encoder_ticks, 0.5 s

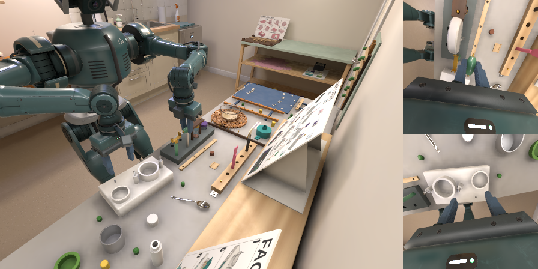R joints 103 54 -104 109 -84 84 -127, 439 -241 159, 0 0 -100, 0 -100 0, 63. L joints 90 8 -88 76 -93 101 -23, 489 18 166, -2 16 -99, 100 -1 -2, 19. Torso joints 364. Base. Camera 882 -489 605, -44 68 -59, 82 57 4
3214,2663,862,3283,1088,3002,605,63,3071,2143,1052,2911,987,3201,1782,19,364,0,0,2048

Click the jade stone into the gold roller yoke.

3214,2663,862,3283,1088,3002,605,63,3051,2134,1045,2987,986,3193,1874,0,364,0,0,2048
